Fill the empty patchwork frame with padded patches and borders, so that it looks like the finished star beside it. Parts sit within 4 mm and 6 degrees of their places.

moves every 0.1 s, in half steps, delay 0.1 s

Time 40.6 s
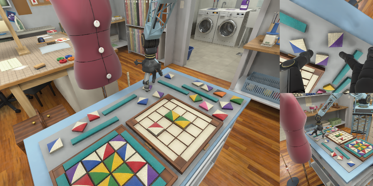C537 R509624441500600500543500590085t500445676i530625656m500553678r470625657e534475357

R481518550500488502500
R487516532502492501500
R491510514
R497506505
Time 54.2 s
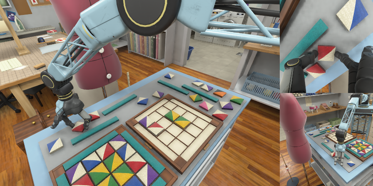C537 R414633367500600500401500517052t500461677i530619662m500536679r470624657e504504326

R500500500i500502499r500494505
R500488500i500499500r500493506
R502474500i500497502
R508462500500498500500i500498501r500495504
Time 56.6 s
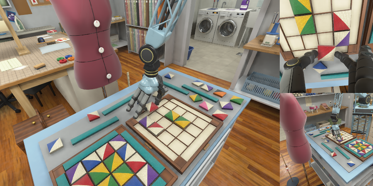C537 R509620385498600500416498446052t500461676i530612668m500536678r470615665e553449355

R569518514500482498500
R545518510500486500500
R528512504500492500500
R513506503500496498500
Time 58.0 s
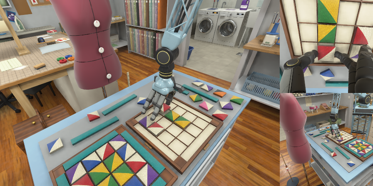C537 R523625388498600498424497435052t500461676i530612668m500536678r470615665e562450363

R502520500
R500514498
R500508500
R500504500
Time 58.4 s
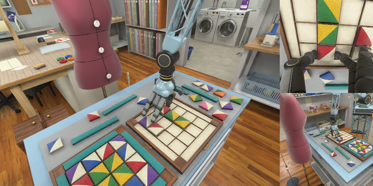C537 R523629388497600498425496434052t500461676i530612668m500536678r470615665e563453366

hold
hold
hold
Ri500504497r500499501
R500502500t500501500i500502499m500499500r500499500
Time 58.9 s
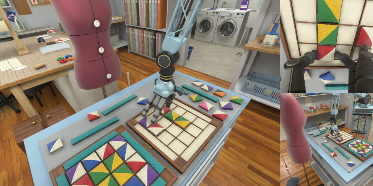C537 R523629388497600498425496434052t500461676i530612668m500536678r470615665e562453366

Rt500499500i500501500m500501500r500500499
Rr500501499
Rt500499500m500501500
R500496500t500498500m500501500
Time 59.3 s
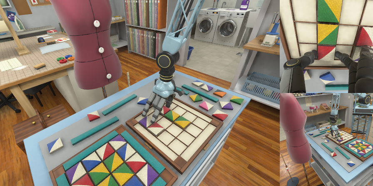C537 R523630388497600498425496434054t500460676i530612667m500538679r470614665e562454366

R500484500t500496500m500503500
R502472500t500493500i500505496m500507500r500503498
R507464504t500491500i500508494m500509500r500506495
R517462510t500489500i500506495m500511500r500507494e522470491
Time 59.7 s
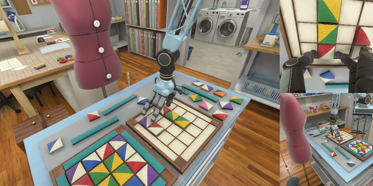C537 R523627388497600498425496434061t500457676i530612668m500541679r470616664e563451365

R534470523500502498500t500490500i500505496m500510500
R552480535t500494500i500505496r500504496
R570492545500502500500i500506495
R583496554500504500500
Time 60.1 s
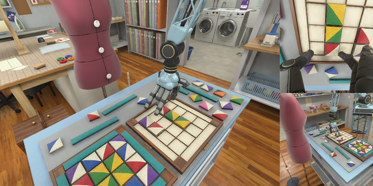C537 R530620392498600498424497435083t500446676i530616665m500552679r470623658e570446365

R588500557i500505496r500501499
R586500558
R585500556501502498500i500505496
R587500555501504498500i500503497
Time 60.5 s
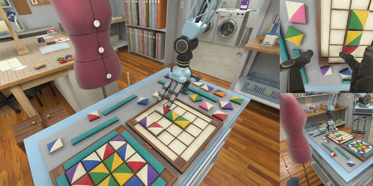C537 R548620404498600498423497436085t500445676i530621660m500553679r470624657e585446371

R585500556i500502498
R588500557502504500500i500503498
R588502557i500504496
R585504556i500502498
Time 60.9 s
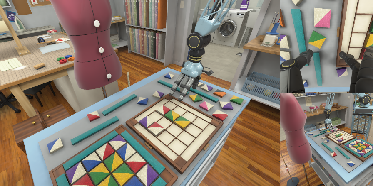C537 R566620416498600499422498438085t500445676i530623659m500553679r470624657e598447376

R586508558501502498500
R585512556501504498500
R583516554
R580518553502502500500
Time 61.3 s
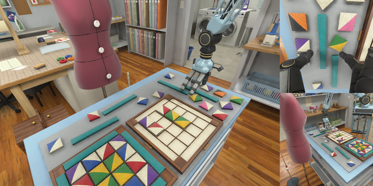C537 R585622428499600499421499439085t500445676i530625657m500553679r470624657e612451380

R571518547502504500500
R556520536
R537516524
R522512513
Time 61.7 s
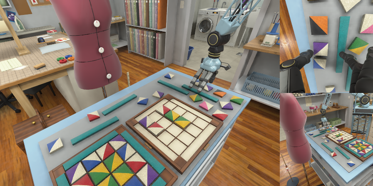C537 R600626438499600500419499441085t500445676i530625657m500553679r470624657e623457384

R510506508
R505504503
hold
hold
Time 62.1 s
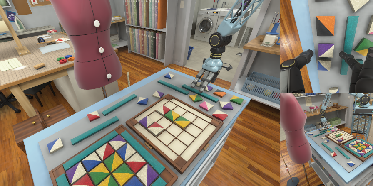C537 R603628440499600500419499441085t500445676i530625657m500553679r470624657e625459385

hold
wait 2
R498506500t500503500m500497500
R498512499500502498500t500506500m500494500
R498520499t500510500m500490500
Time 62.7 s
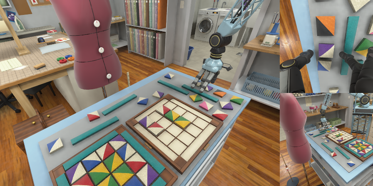C537 R603628440500600500419500441084t500446676i530625657m500553679r470624657e625459385

R500522500t500511500m500489500
R502518500t500512500m500488500
R502510500t500512499m500488499
R500504500t500512499m500488499
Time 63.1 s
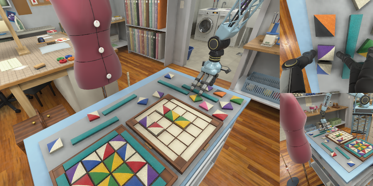C537 R603632440500600500419500442061t500457676i530625657m500541679r470624657e623463387

Rt500508500m500493500
Rt500502499i500497503m500495499r500498502
R500498498i500494505r500496504
R500488498i500493506r500495505
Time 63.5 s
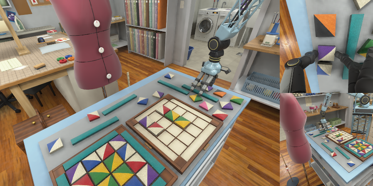C537 R603633440500600500419500442052t500461676i530624658m500537679r470623658e623463387

R500476498r500493506
R494464493500502500500i500495504m500496499r500493505
R488460484500508500500
R476462467500516500500i500497502r500496503
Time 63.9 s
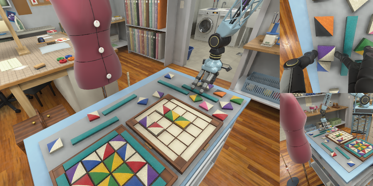C537 R602627438500600500418500443052t500460676i530616664m500536678r470615665e623459385

R465466447500524500500i500498502r500496503
R452474429500528500500
R446482418500530500500
R442490413498532500500i500501499
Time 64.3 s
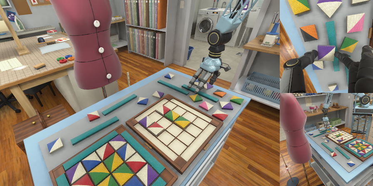C537 R594621427500600500409500458052t500460676i530614666m500536678r470611667e615450379

R440494412498532500500
R442498413498532500500
R442500413498532500500i500499500
R442500413498532500500
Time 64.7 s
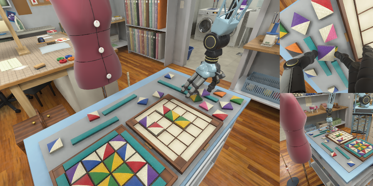C537 R582620408500600500402500481052t500460676i530615665m500536678r470611668e600443373

R442500413500532500500i500497502
R442500411500532500500i500497502
R440500413498532500500
R440500413498532500500
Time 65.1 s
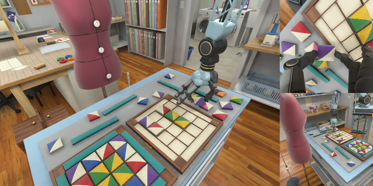C537 R569620390499600500400499506052t500460676i530612667m500536678r470611668e584439365

R442500413498532500500
R442500413500532500500
R442500413500532500500
R442500413500532500500
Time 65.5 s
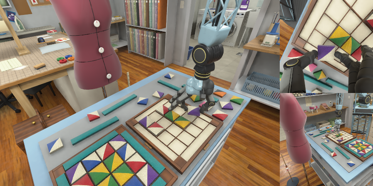C537 R556620372499600500404499530052t500460676i530611667m500536678r470611668e569437356

R442498413498530500500
R442498413499530502500
R442500413500532502500
R444504413500532500500
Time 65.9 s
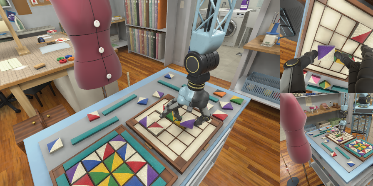C537 R544620353499600500414499551052t500460676i530611667m500536678r470611668e556436345

R444506419500532500500
R452512429498530500500
R464516443498526500500
R475516463500518500500
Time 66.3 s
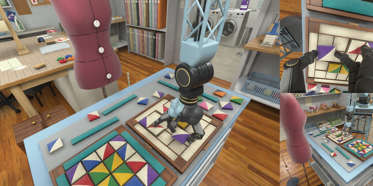C537 R533622337499600501428499570052t500460676i530611667m500536678r470611668e543437332

R484512477500512502500
R493508489
R497504497500502500500
hold
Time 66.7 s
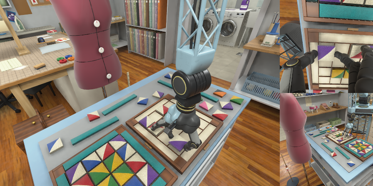C537 R530624333499600501434498575052t500460676i530611667m500536678r470611668e539440330

R498500499500500500500
hold
hold
R500500500
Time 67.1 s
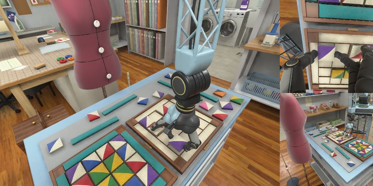C537 R530625333499600501434498575052t500460676i530611667m500536678r470611668e538440330

hold
hold
R500508500500502500500
R500514500
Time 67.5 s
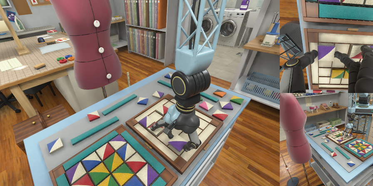C537 R530625333499600501434498575052t500460676i530611667m500536678r470611668e538440330

R500518502500502502500
R502518500
R502516500
R500510500
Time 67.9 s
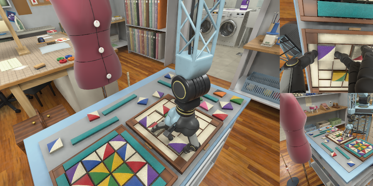C537 R530628333498600501435498576052t500460676i530611667m500536678r470611668e537443333

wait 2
R500500500
hold
Rm500497499
Rt500501500m500499500
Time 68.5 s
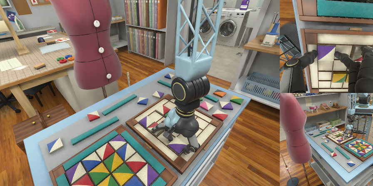C537 R530629333498600501435498576052t500461676i530611667m500536678r470611668e537445335

R500502500t500499500m500501500
hold
Rt500499500m500501500
R500498500t500498500m500501500
R500494500t500496500m500503500
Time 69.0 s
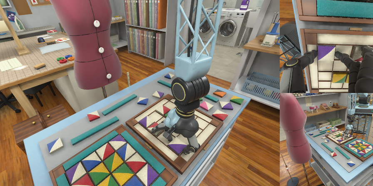C537 R530630333498600501435498576055t500459676i530611667m500538678r470611668e537445335

R500484500t500493500i500504497m500507500r500504497
R500474498t500490500i500509494m500510500r500509493
R492466500t500489500i500511492m500511500r500511492
R480462501t500490500i500508493m500510500r500509493
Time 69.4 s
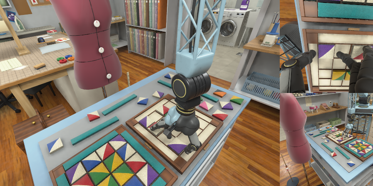C537 R530626333498600501435498576070t500452676i530618663m500545678r470616664e538442333

R457470502500500498500t500494500i500504496
R433480504i500505496r500502498
R410492503500502498500i500505496r500503497e454506418
R396498504r500504496e446518418
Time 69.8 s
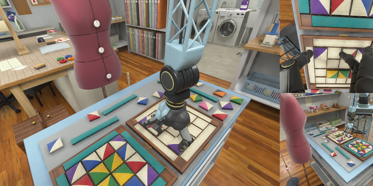C537 R519620333499600501435498576085t500445676i530621661m500553678r470621660e536437321

R390500506i500503497e445524423
R390500506r500504496e448528430
R392500505i500501499r500503497e455532439
R392500505500502500500e458536446
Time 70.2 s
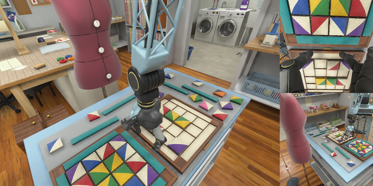C537 R496620335499600501436499577085t500445676i530624657m500553678r470621660e524442305

R390500506e460538454
R390500506e464540459
R392500505r500503497e465544467
R392500505500502502500e466546471
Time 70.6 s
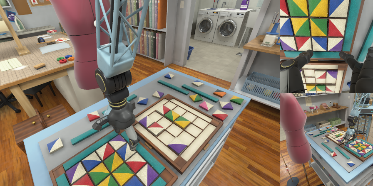C537 R473620336500600500437500577085t500445676i530625657m500553678r470621661e515450294

R391500508
R390500506r500503497
R392500505
R392500505r500503497
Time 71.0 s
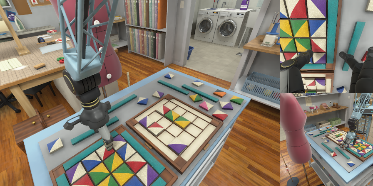C537 R449620338500600500437500578085t500445676i530625657m500553678r470619662e508461289

R393502507500502502500r500506495
R391504508
R390510506r500505496
R392512505r500503497
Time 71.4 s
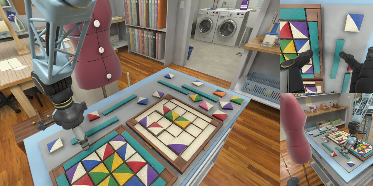C537 R426620339500600500438500579085t500445676i530625657m500553678r470623659e501476289

R403516507
R411516507500502502500
R419518505
R425520504
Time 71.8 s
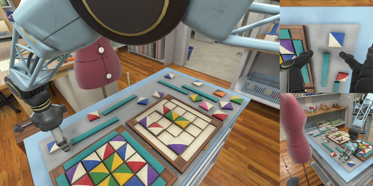C537 R406624340501600500439500579085t500445676i530625657m500553678r470624657e496496293

R444520505499500502500
R464516504
R482508502
R492504500
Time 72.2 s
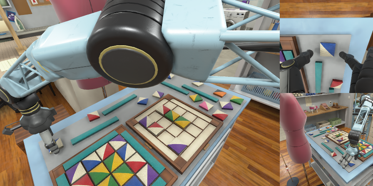C537 R395627341501600500439500579085t500445676i530625657m500553678r470625657e495515299

hold
hold
R500500500
hold
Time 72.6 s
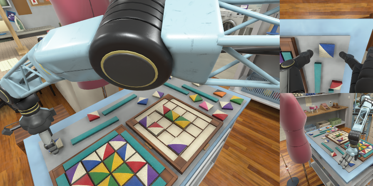C537 R395628341500600500439500579085t500445676i530625657m500553678r470625657e495517300

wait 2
R500500500t500501500
R499506502500502500500t500504500m500497500
R499514504t500507500m500493500
R501522504t500510500m500490500
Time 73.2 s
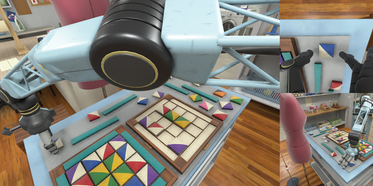C537 R395628341500600500439500579084t500446676i530625657m500553678r470625657e495518300

R500524502t500512500m500489500
R500518500t500512500m500488500
R500512500t500512500m500488500
Rt500512500m500488500
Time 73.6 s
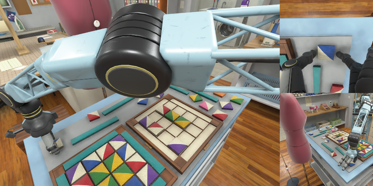C537 R395633341500600500439500580060t500457676i530625657m500541678r470625657e495522301

Rt500501500m500498500
Rt500501499i500496504m500495498r500496503
R500500500i500493506r500493506
R500488500t500502499r500492506
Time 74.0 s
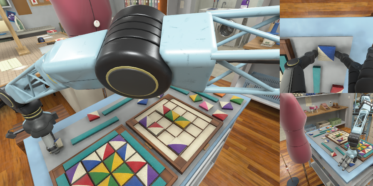C537 R394633341500600500440500580053t500461676i530624657m500537679r470624658e495522301

R502474500i500495504m500496499r500493505
R509462502500502500500i500495504r500493505
R519460502500506500500e498438476
R538462503500512500500
